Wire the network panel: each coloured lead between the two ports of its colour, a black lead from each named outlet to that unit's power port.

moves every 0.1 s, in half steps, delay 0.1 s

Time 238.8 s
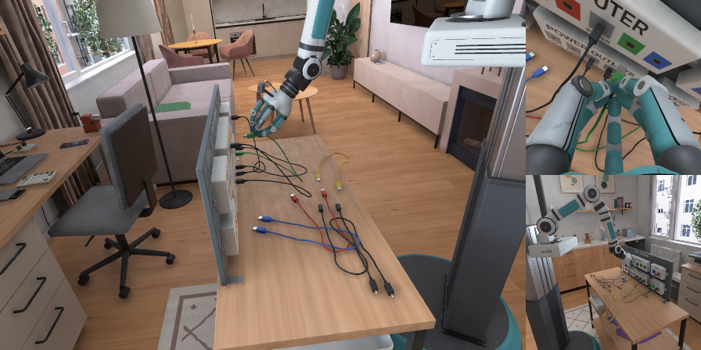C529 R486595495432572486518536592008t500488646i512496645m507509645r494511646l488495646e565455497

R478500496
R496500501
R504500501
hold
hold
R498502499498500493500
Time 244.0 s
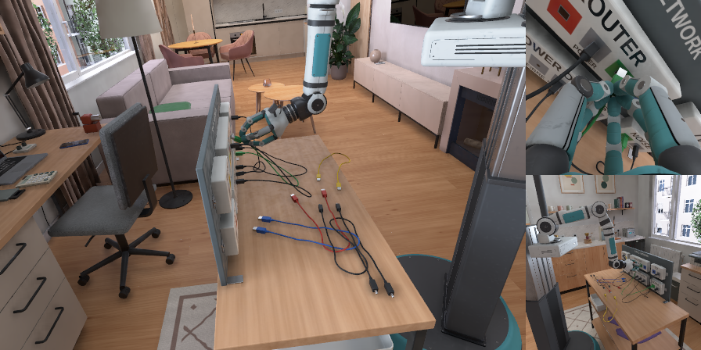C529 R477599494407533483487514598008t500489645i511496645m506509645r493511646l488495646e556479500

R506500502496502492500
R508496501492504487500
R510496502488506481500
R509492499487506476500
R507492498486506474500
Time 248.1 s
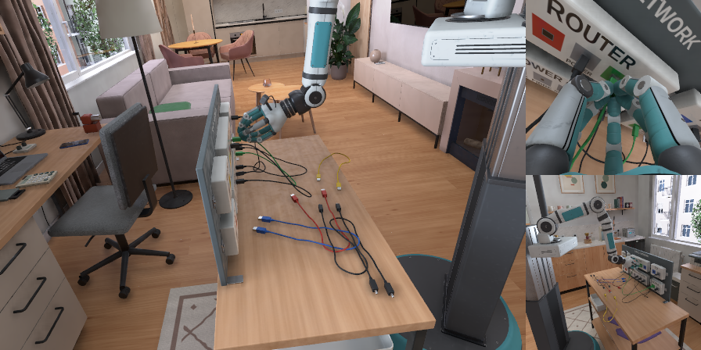C529 R476595493409541494506528596008t500489645i511496645m506509645r493512646l488495646e557472494

R487498500
R485498499
R485498499
R485498499
R484496498
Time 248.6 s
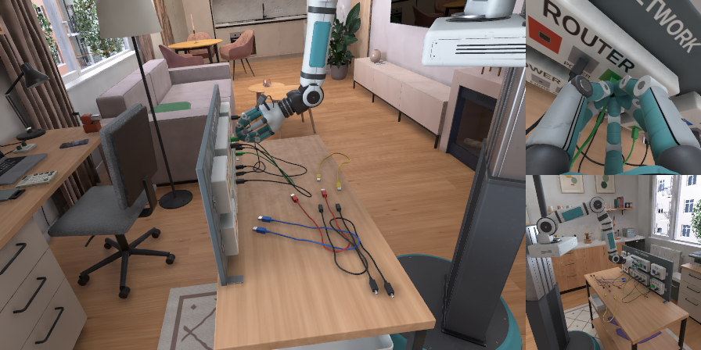C529 R475595493409542494506528596008t500489645i511496645m506509645r493511646l488495646e557472493

hold
R483498500
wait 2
R487498500
R492498499
R497500501
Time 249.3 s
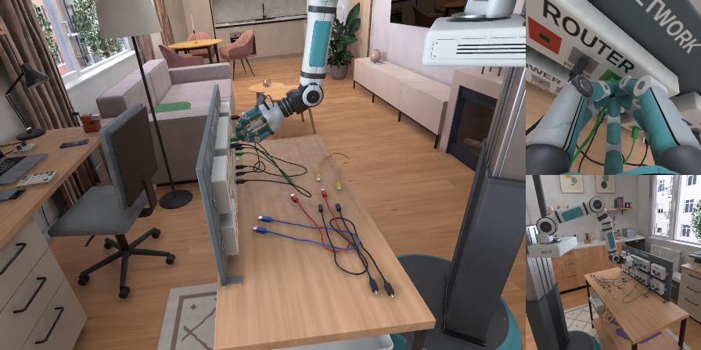C529 R475595493409542494506528596008t500489645i511496645m506509645r493512646l488495646e557471493

R502500501
R506502502
R508502501
R510498502t500498500i501500500m501501500r500498499l500502499
R510494502t500494501i505499501m503505501r497503500l496500500
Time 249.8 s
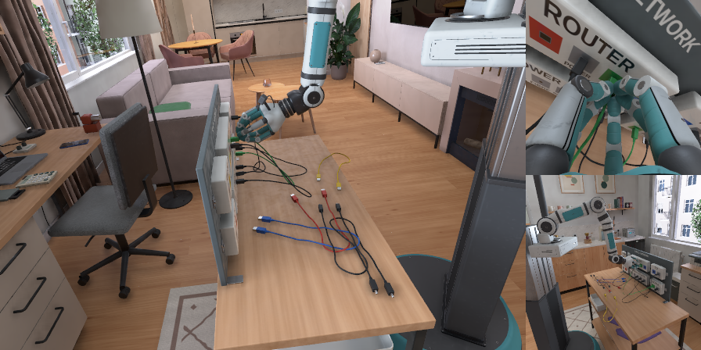C529 R475595493409541494506528596007t500488646i512496645m507509645r493511646l489495646e557472494

R508492501t500492501i507498502m505507502r495506501l493498501
R508492501t500493501i507498501m504506501l493498501
R513488500m503504501
R516480502
R529472502
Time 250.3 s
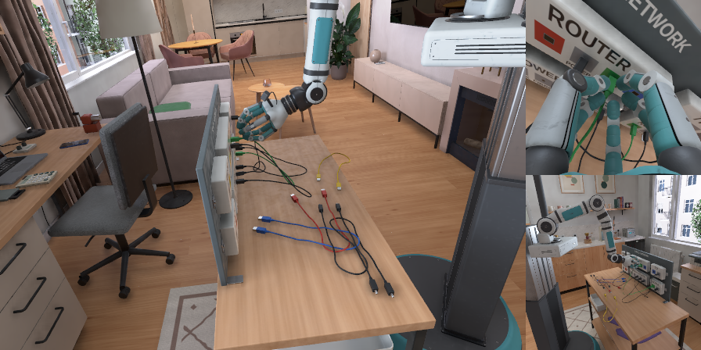C529 R478592493409541493506528596024t500480647i519494646m511516646r488516647l481494646e558469494

R542470502
R552472504
R557476506
R553482506
R544488503
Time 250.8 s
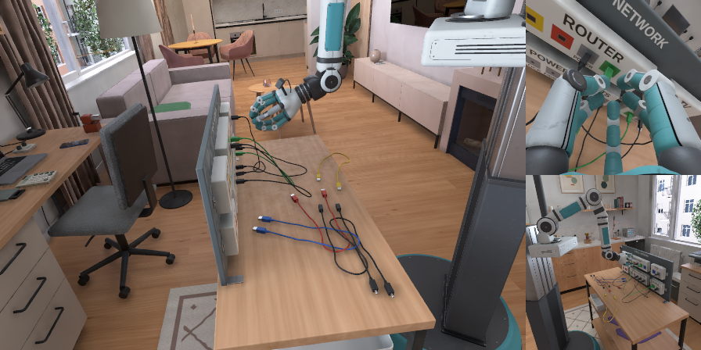C529 R490584494409541493506528596024t500480647i520494646m512516647r488516647l481494646e562460495

R526496503
R510500502
hold
hold
R518488492499504497500
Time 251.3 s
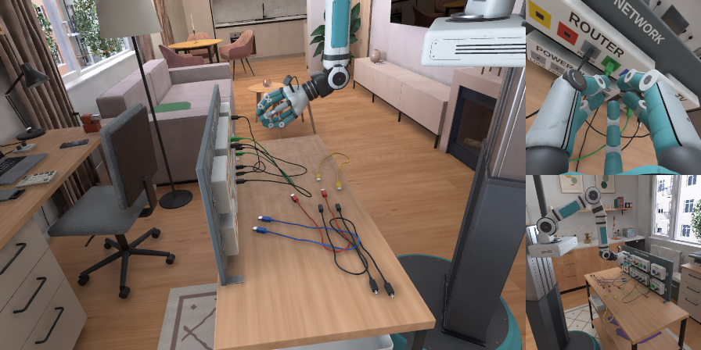C529 R494583494409541493506528596024t500480647i520494646m512516647r488516647l481494646e564458496

R533480480498508493500
R533494455498514489500
R526516433497518484500
R519536418498520482500
R514546416497520484500
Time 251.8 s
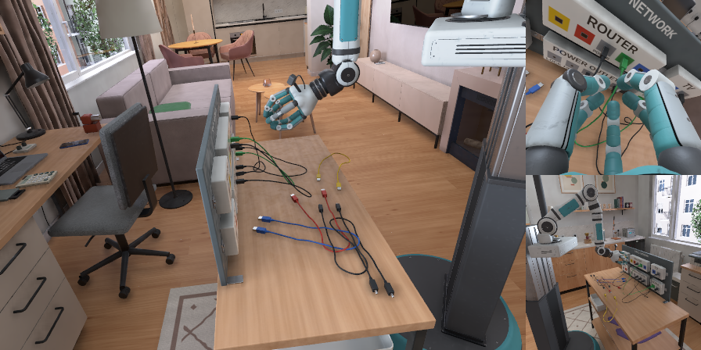C529 R500583485413549501517529594024t500480647i520494646m512516647r488516647l481494646e566452484

R509554418495520483500
R505556421495518483500
R505558421497518484500
R505560423497516486500
R502562424497516486500
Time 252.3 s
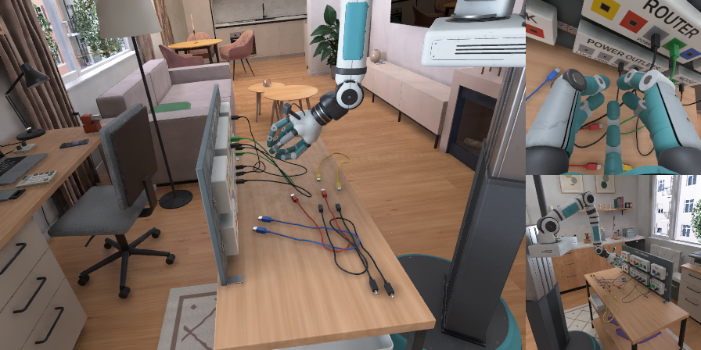C529 R502599460424563516540527587024t500480647i520494646m512516647r488517647l481494646e565459458

R501564428498516487500
R501566428497516486500
R500570430497516486500
R498572435497516486500
R498574440497516486500
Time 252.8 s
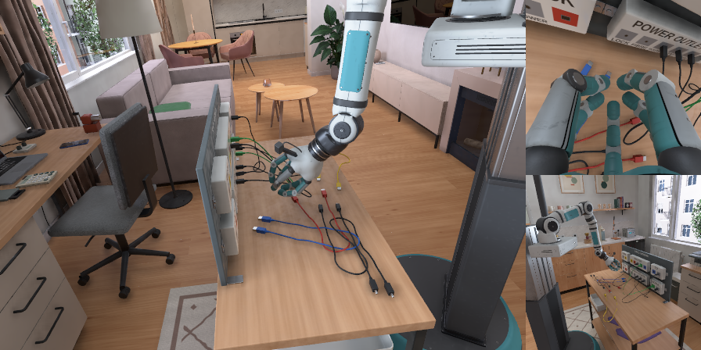C529 R502618441435572525556523579024t500480647i520494646m512516647r488517647l481494646e566474441

R501572451497514486500
R500568464498512489500
R501558479498508493500
R502548488
R501526496
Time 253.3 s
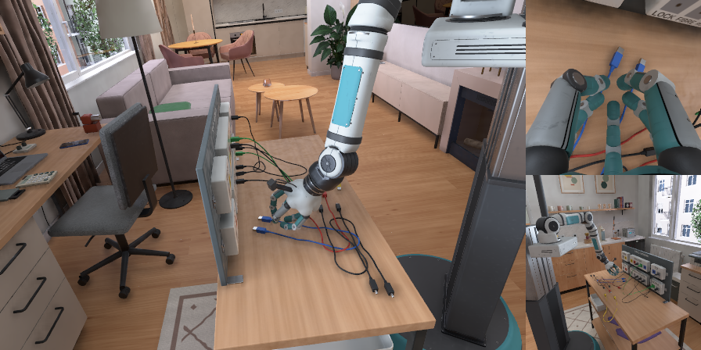C529 R501636430446579530567518572024t500480647i520494646m512516647r488517647l481494646e567492433

R502508501
hold
hold
R488506510500498500500
R472514519498494499500
R463522525498492499500
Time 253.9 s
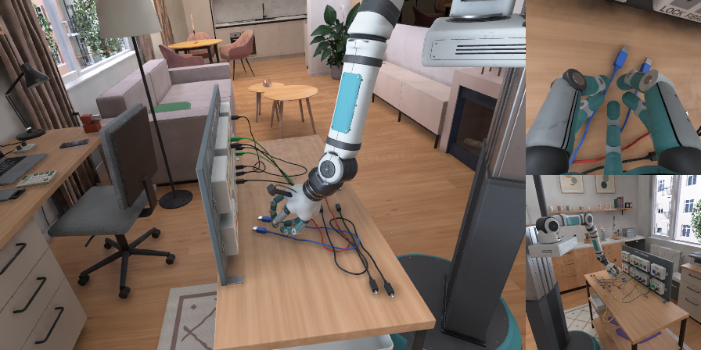C529 R500639430446579529566518573024t500480647i520494646m512516647r488517647l481494646e566496433

R461526526500490500500
R468530523500492500500
R477528515497494501500
R487524508
R494518504
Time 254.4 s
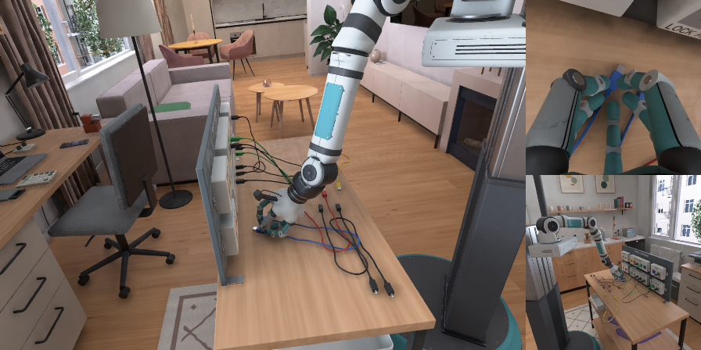C529 R490646436444579525561519577024t500480647i520494646m512516647r488517647l481494646e562504440

R499510504
R501506503
Rr497502501
Rt500502500i499500500m499499500r499500501l499500501
Rt500505500i496501500m497496500r501497501l502501501
Rt500505500
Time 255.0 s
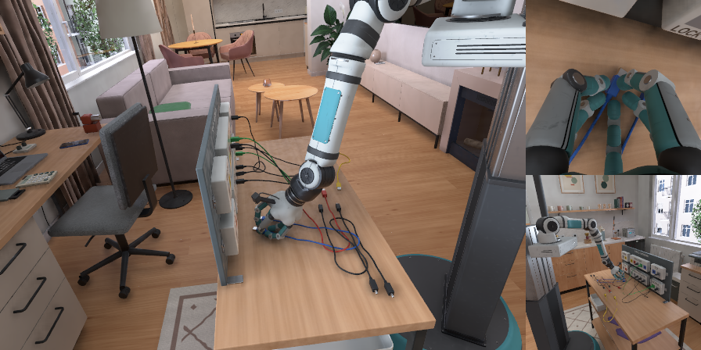C529 R489648436444579524560519577023t500480647i520494646m512516647r490515646l483494645e562506441

Rt500504500i496501500r501497501l502502501
Rt500501499i499500499m499498499r499499499l500501500
Rt500502498i497501498m498497497r501497498l502502498
Rt500503498i496501498m497496498r502496498l503502498
Rt500503499
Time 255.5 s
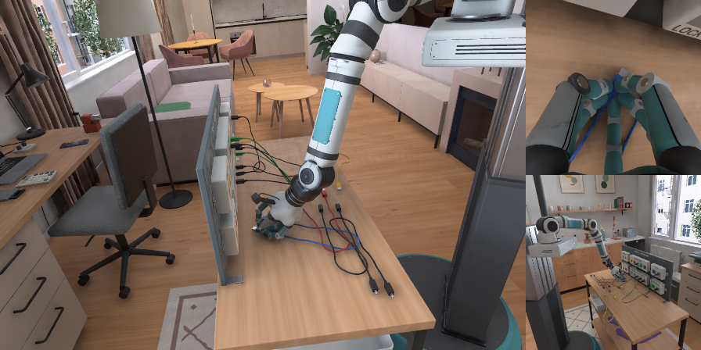C529 R489648436444579524560519577013t500485646i515495645m509511646r492512646l486494646e562507441

R504496501
R504494501
R502494501
R502490501
R502486501
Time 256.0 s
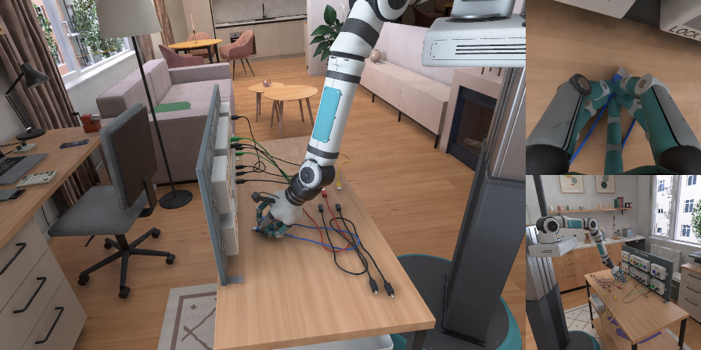C529 R489647436444579524560519577010t500487645i513496644m507510645r493512646l487494645e562506441

R502480501
R504476501
R504472501
R502470501
R502480501
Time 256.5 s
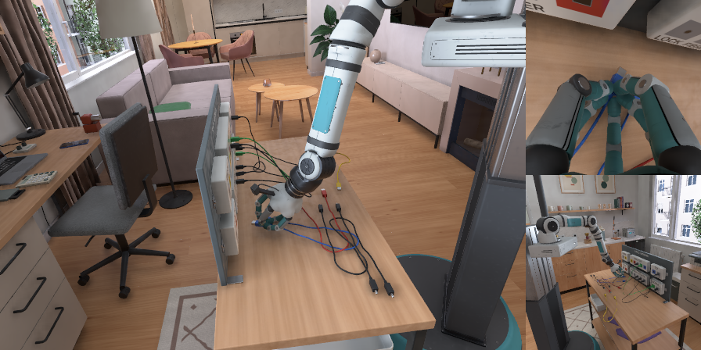C529 R489641436444579524560519577009t500487645i513496644m507509645r493512646l487494645e562500441

hold
hold
hold
R506498483502490501500
R509496465502478501500
R511494451500470500500
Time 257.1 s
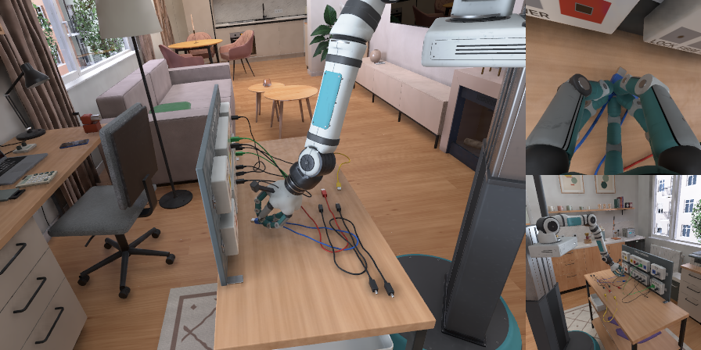C529 R489639435443579523558519579009t500487645i513496644m507509645r493512646l487494645e562497440

R513492445498466499500
R513492445500464500500
R515496448500464500500
R517498449500464500500
R516496450499462502500
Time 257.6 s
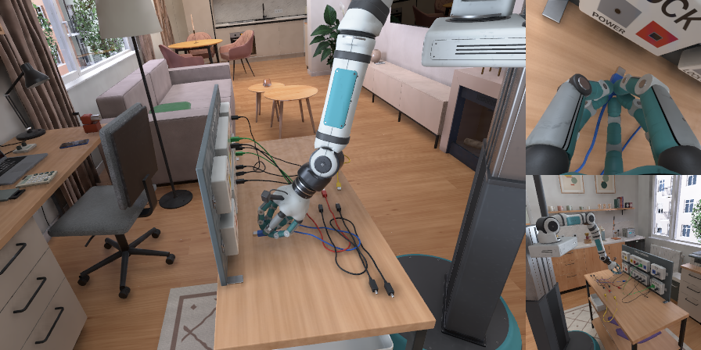C529 R492637420439579505531518593009t500487645i513496644m507509645r493512646l487494645e564494437

R515498452497462501500
R516500455498464499500
R518498456500464500500
R518498456500464500500
R519502458500464500500
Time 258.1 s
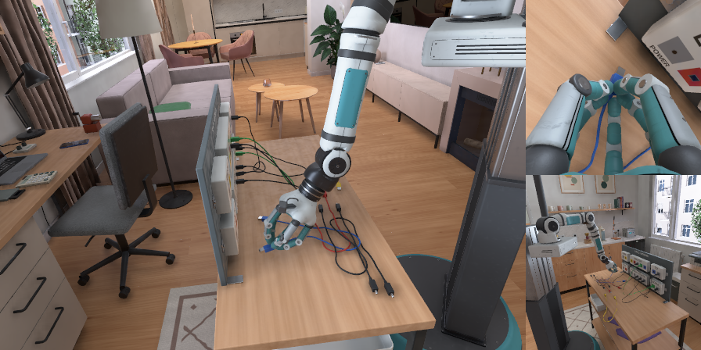C529 R496636407440579485501519598009t500487645i513496644m507509645r493512646l487494645e565493436

R521502461500462500500
R520502463498462499500
R519502464498464499500
R521504465500464500500
R523504466500462500500
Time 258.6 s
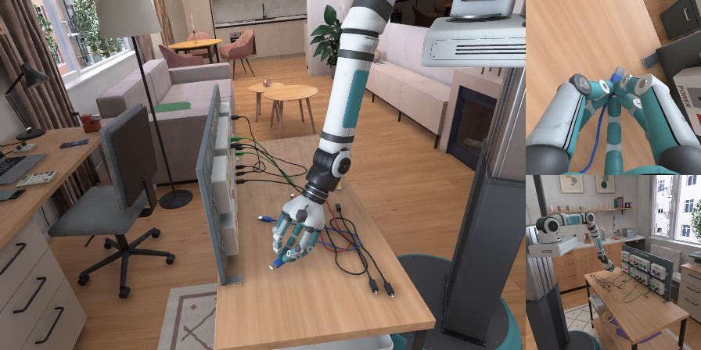C529 R501637394450579464464519591009t500487645i513495644m507509645r493512646l487494645e565493436

R524504468498462499500
R524506468498464499500
R525508471500464500500
R527508472500462500500
R525508473497462501500
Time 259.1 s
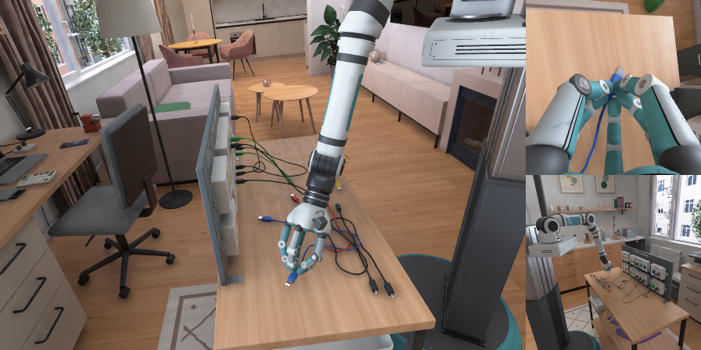C529 R508638385465579450435518574009t500487645i513495644m507509645r493512646l487494645e564496437

R526510475500462500500
R527514478500464500500
R526516480500464500500
R528522482500468500500
R525526484500476500500
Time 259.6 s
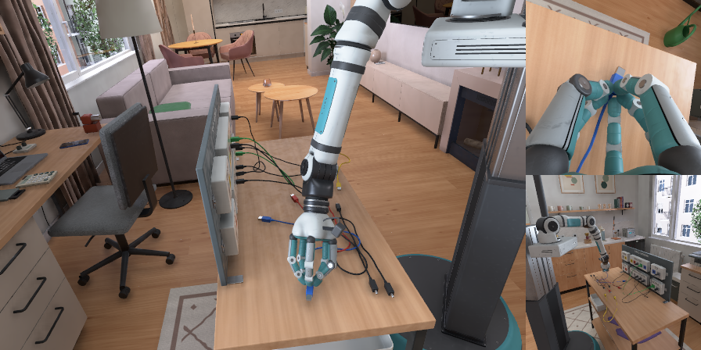C529 R514641378484579441414518547009t500487645i513495644m507509645r493512646l487494645e563501438

R519528488498486499500
R513526494
R509516499
hold
R502502501
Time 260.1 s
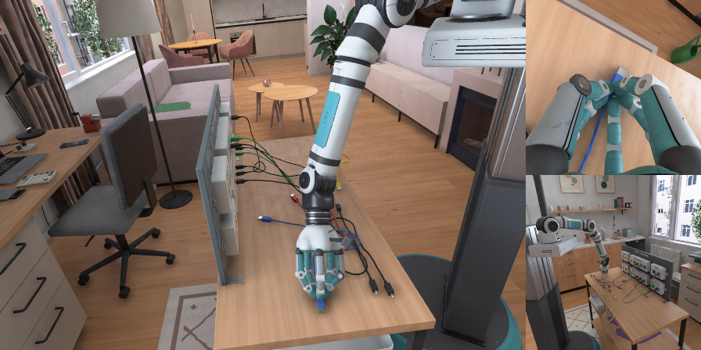C529 R519648375492579439409519537009t500487645i513496644m507509645r493512646l487494645e564509437

hold
hold
R502498501
R501496498t500499501i501500501m500501500r499499499l500501500
R501494496t500495501i504499502m503504501r497502500l497500501
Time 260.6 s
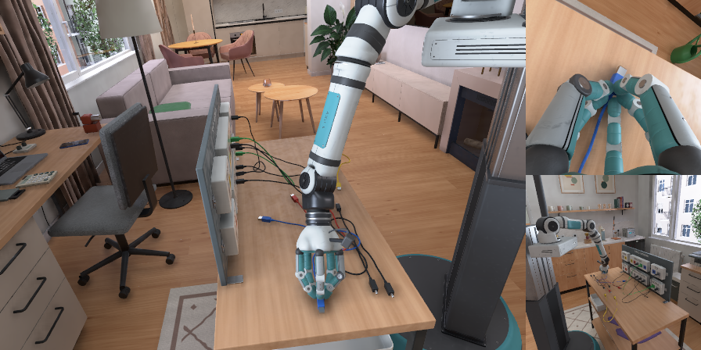C529 R519648375492579439409519537009t500487645i513496644m507509645r493512646l487494645e564509437

R503492499t500493501i506498502m504507501r495504501l494499501
R504484508t500494501i506498501m504506501r495504501
R504474518
R505464532
R508458541t500499500r500501500
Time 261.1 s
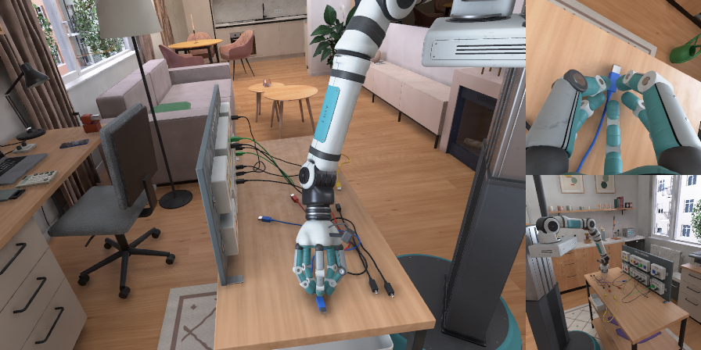C529 R519644376491579439409519537023t500480647i519494646m511516646r488516647l481493646e564504438

R511462553
R510472559
R509486539
R506496513
hold
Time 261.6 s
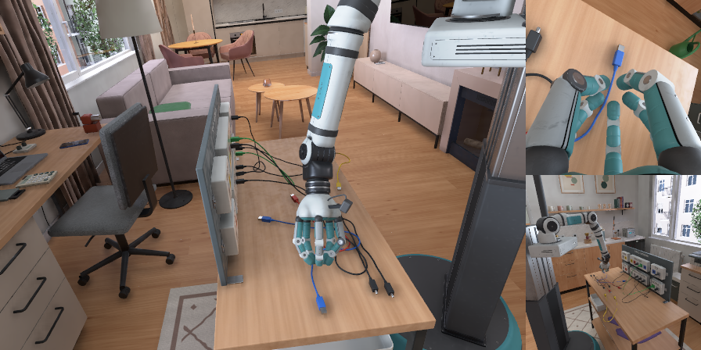C529 R520635388491579439409519537025t500479647i519493646m512516646r488517647l481493646e561493444

hold
hold
R504486508500516500500
R505474515500532500500
R508476520500542500500
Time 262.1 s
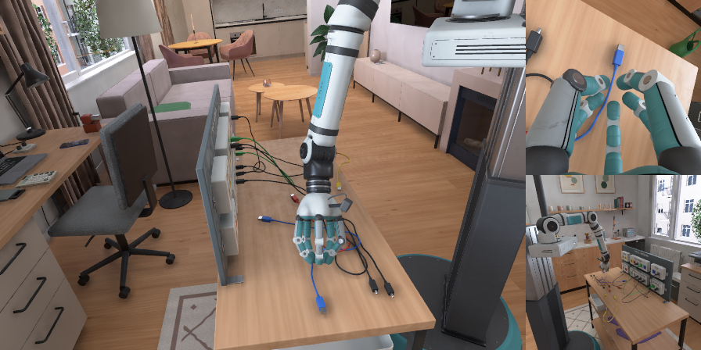C529 R520634389489579439411519541025t500479647i519493646m512516646r488517647l481493646e561491444

R509486522500546500500
R508490524502550501500
R505492527502552501500
R508496531500554500500
R507498532499556502500
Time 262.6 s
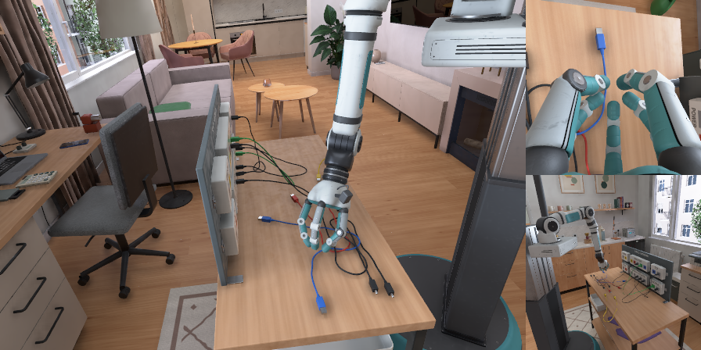C529 R521630395464579450437519575025t500479647i519493646m512516646r488517647l481493646e565482439

R507500534501556503500
R508500537502556501500
R506500536500558500500
R506502536500558500500
R505504538500558500500
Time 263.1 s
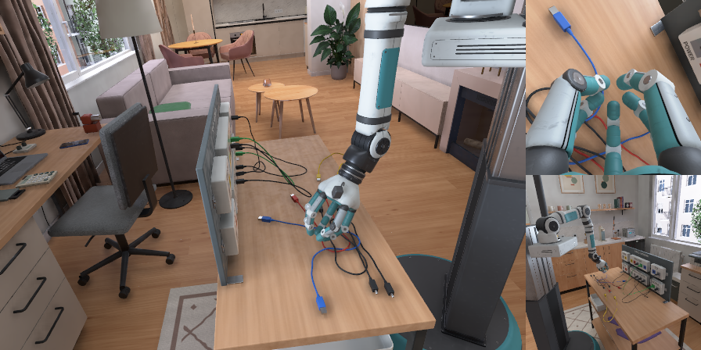C529 R522629405444579475483519597025t500479647i519493646m512516646r488517647l481493646e570480431

R505506538500558500500
R503506537501556503500
R503506539501556503500
R502508541500558500500
R504510542500558500500
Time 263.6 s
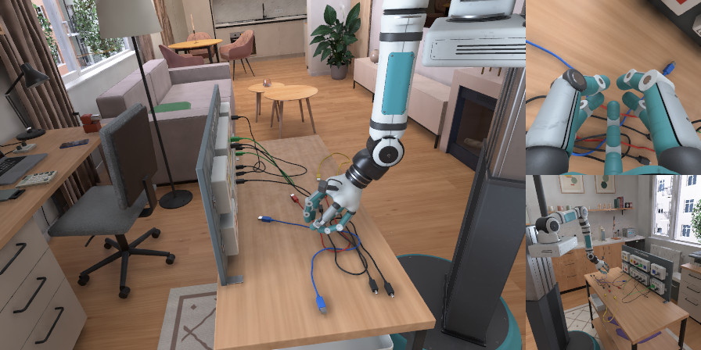C529 R523630417439579507535519592025t500479647i519493646m512516646r488517647l481493646e575482425

R502510541500556500500
R501510543500556500500
R500510547500558500500
R500512547500558500500
R498512546500556500500
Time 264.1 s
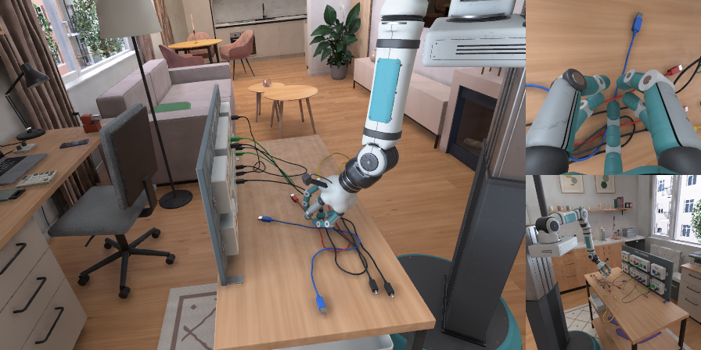C529 R524633429451579537577519561025t500479647i519493646m512516646r488517647l481493646e574486424

R497514548502556501500
R497516550502556501500
R496518552500556500500
R492520550500546500500
R493522549500528500500
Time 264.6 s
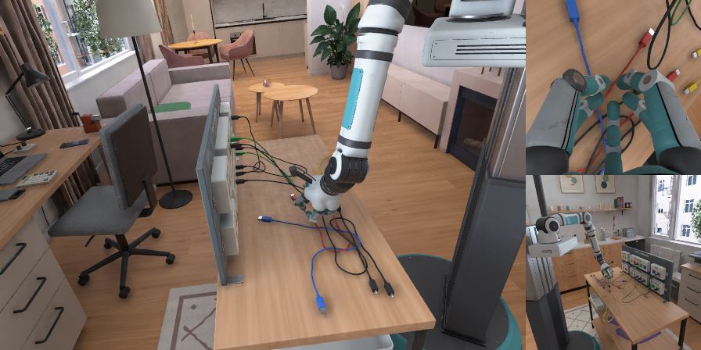C529 R523636443477579557597519514025t500479647i519493646m512516646r488517647l481493646e569493430

R495516537500512500500
hold
R501502503500500500500
hold
hold
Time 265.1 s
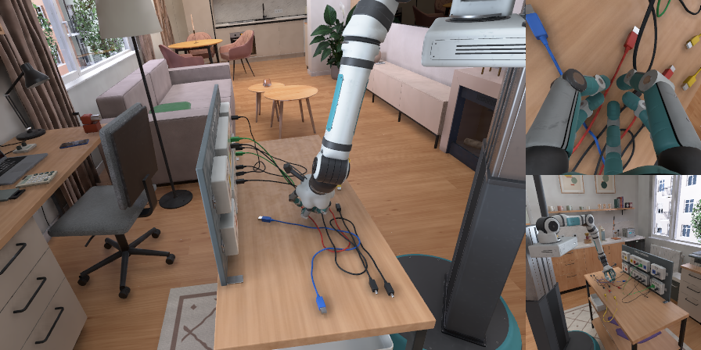C529 R522640450485579559598518501025t500479647i519493646m512516646r488517647l481493646e565497435

R502504511500498500500
R501508526500496500500
R497512537500494500500
R495512543499492502500
R492510546499492502500
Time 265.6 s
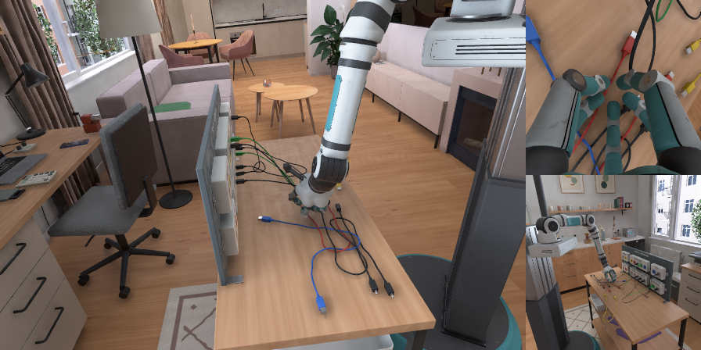C529 R521641455483579559598518503025t500479647i519493646m512516646r488517647l481493646e564498437

R492510546500492500500
R490512545500492500500
R489512543
R490514539500496500500
R490516533
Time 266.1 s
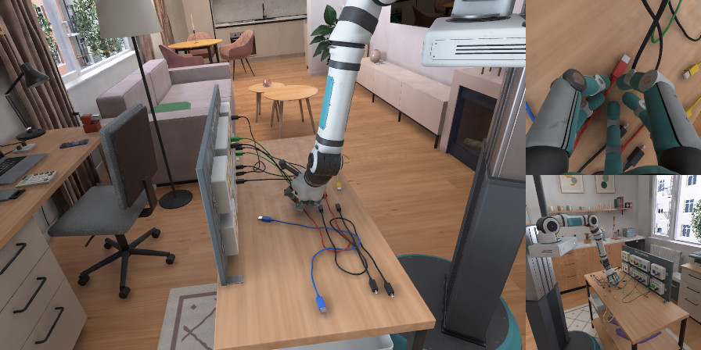C529 R518644466479579558598518510025t500479647i519493646m512516646r488517647l481493646e560499444

R494516521
R498516512
R500512506501500503500
hold
Rr498501501l498500501
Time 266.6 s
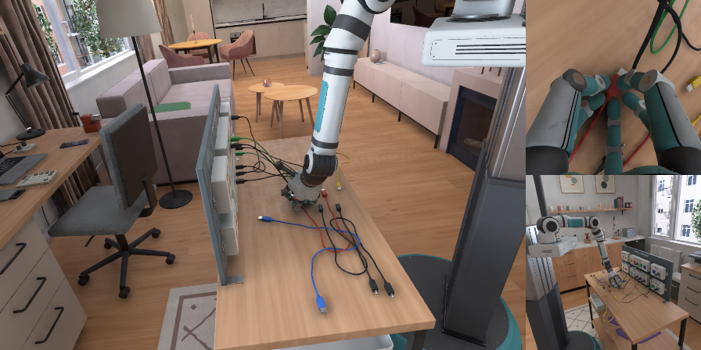C529 R516648472478579558598519511024t500479647i519493646m512516646r490516646l482494646e558502448

Rl497500501
Rt500504500i497501500m498497500r500498501l501501501
Rt500505500i496502500m497496500r501497501l502501501
Rt500505500r501497501
Rt500501500i499500500m499499500r499499500l499500501
Rt500504499i495501498m497496498r502496498l503502499
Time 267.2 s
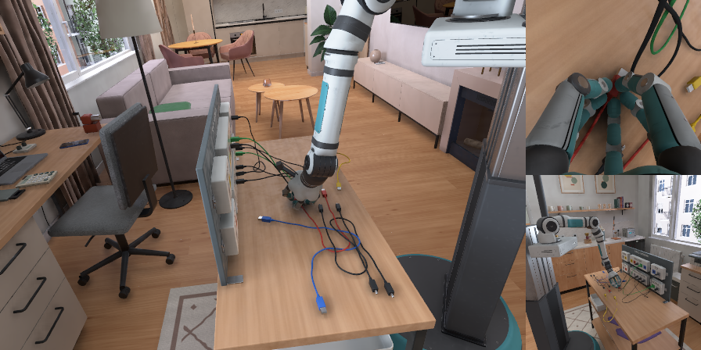C529 R516648472478579558598519511016t500484647i516495646m510513647r492513646l485494646e558502448

Rt500504498r502496498l504502498
Ri496502498
R502498501m498498499
R502496501
R504494501
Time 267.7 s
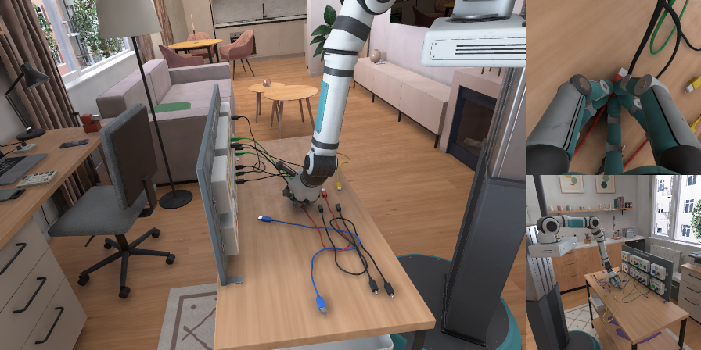C529 R516648472478579558598519511010t500487645i512496645m507510645r493512646l487494645e558502448

R504492501
R502488501
R501484496
R505482491
R507486492
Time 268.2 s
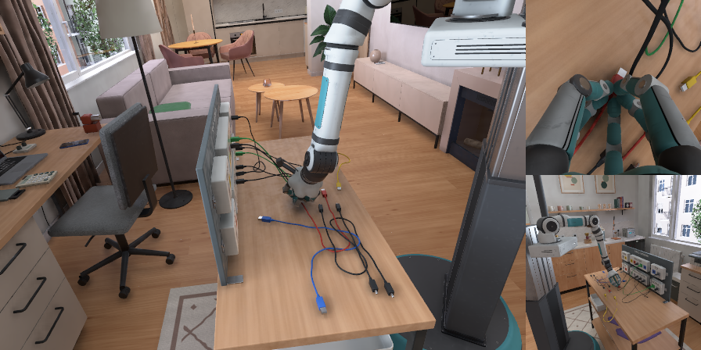C529 R516644472478579558598519511010t500488645i512496645m507510645r493512646l487494645e558499448

hold
hold
hold
hold
R505500481
R505498457
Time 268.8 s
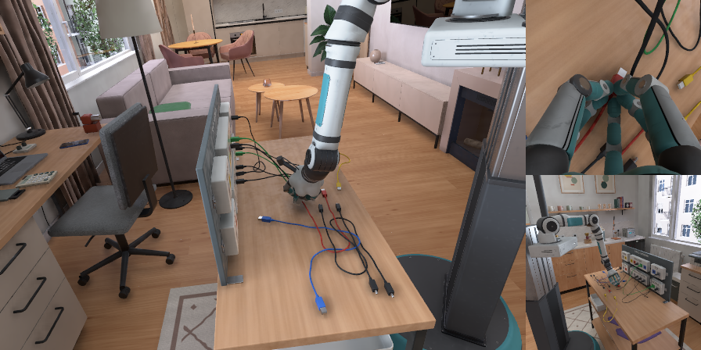C529 R517643471478579558598519511010t500488645i512496645m507510645r493512646l487494645e559497447

R498494435
R489490426500498500500
R483488430498484499500
R478488443498470499500
R475488451500464500500
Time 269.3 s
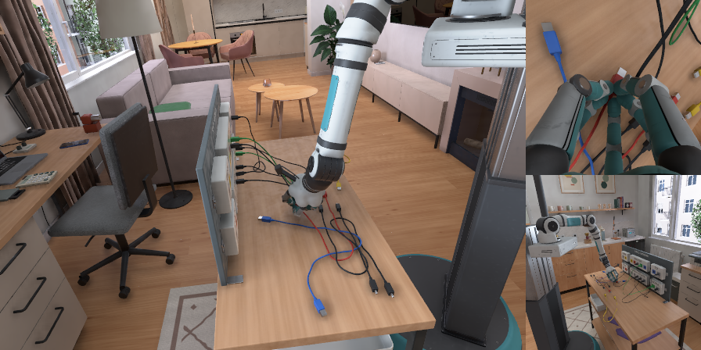C529 R514641453474579555596519519010t500488645i512496645m507510645r493512646l487494645e563498438

R476490455500462500500
R477490458500462500500
R477490458499462502500
R479492458499460502500
R480494461500460500500
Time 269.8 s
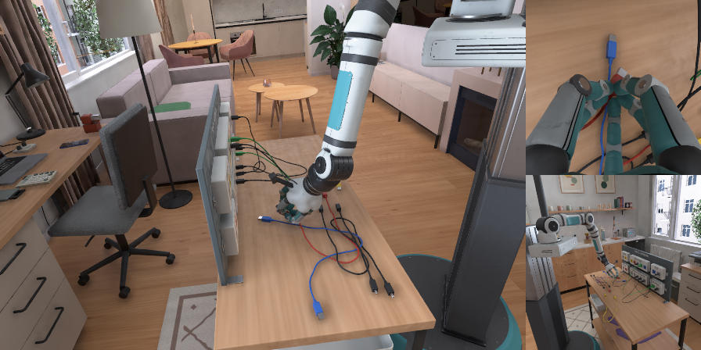C529 R506638440456579543584519552010t500488645i512496645m507510645r493512646l487494645e566495434

R482494462500462500500
R482494462498462499500
R485494460498462499500
R486494463499462502500
R488496462499462502500
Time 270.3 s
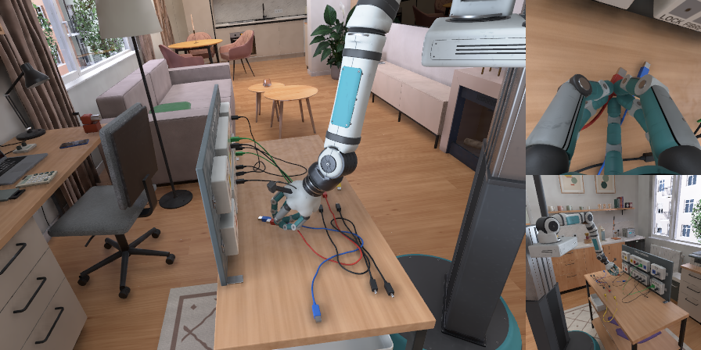C529 R501636430445579526562518576010t500488645i512496645m507510645r493512646l487494645e566492434

R490498462500462500500
R492498463500462500500
R493498461498462499500
R495500462498462499500
R495500462500460500500
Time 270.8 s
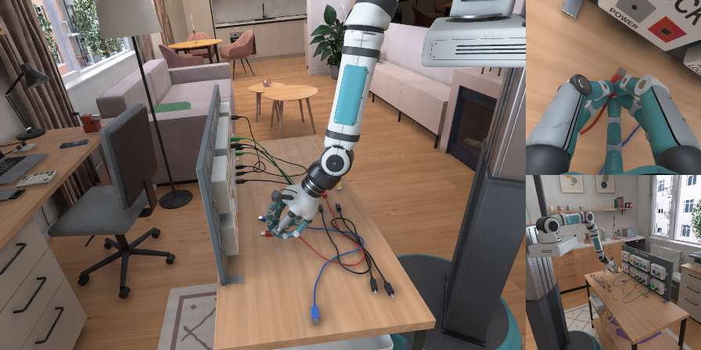C529 R497635417439579503528518594010t500488645i512496645m507510645r493512646l487494645e566491435

R497500461499460502500
R500500460497462501500
R502500460498462499500
R499502461500462500500
R501504462500460500500
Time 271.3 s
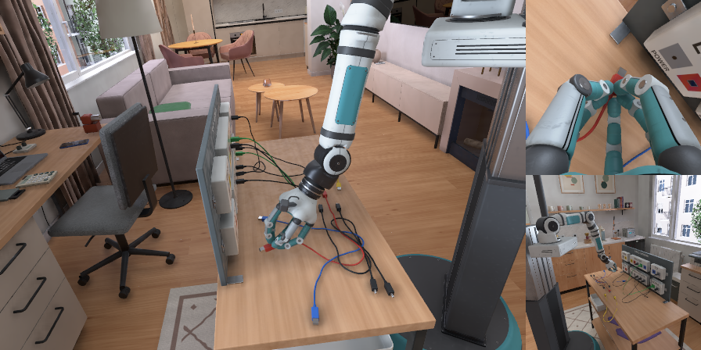C529 R496635406441579483496519598010t500488645i512496645m507510645r493512646l487494645e565491437

R504504461500460500500
R506502460498462499500
R506504460498462499500
R507504462500460500500
R509506463500460500500
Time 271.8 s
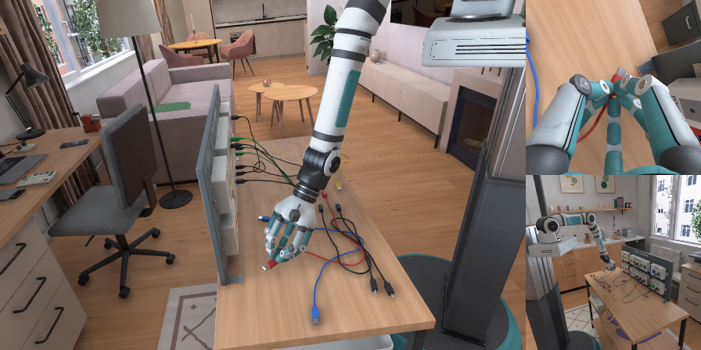C529 R497636394453579461458519589010t500488645i512496645m507510645r493512646l487494645e563494439

R509506463498460499500
R509508463498460499500
R511510464500462500500
R515510465500462500500
R515510465499460502500
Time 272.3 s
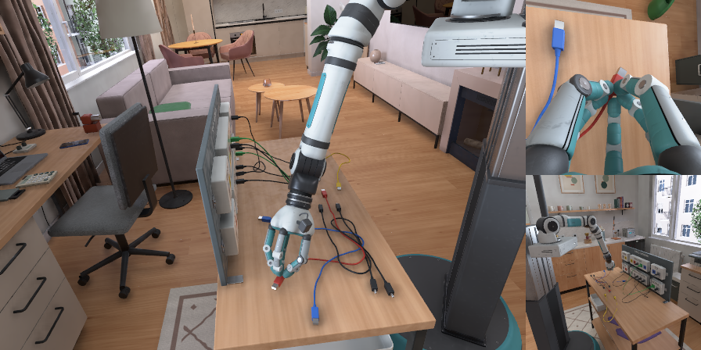C529 R499638383470579447429519568010t500488645i512496645m507510645r493512646l487494645e562500440

R515516469500462500500
R516524468500470500500
R518530468500482500500
R515534478500492500500
R509530488
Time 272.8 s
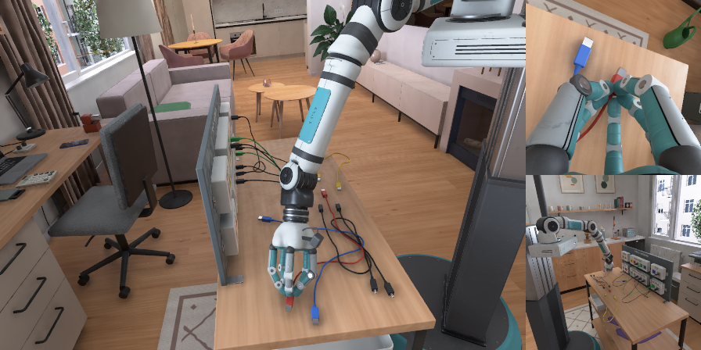C529 R503645374485579441414519548010t500488645i512496645m507510645r493512646l487494645e563511439

R505518498
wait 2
R502500501r501497499
Rm499499499
R503498499t500498501i501500501m501501500r499499500l500501500
R501496496t500495501i504498501m503504501r497503500l496500501
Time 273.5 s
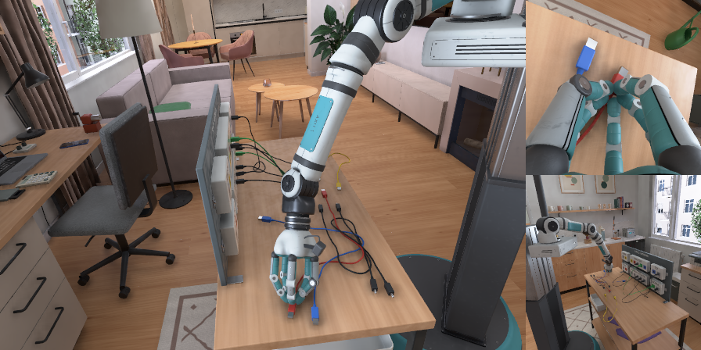C529 R503648373485579441414519547009t500488645i512496645m507510645r493511646l487495645e564516439

R501494496t500492502i507498502m505506502r495505501l494499502
R503492499t500494501m504506501l494499501
R504484508
R508474520
R510464531
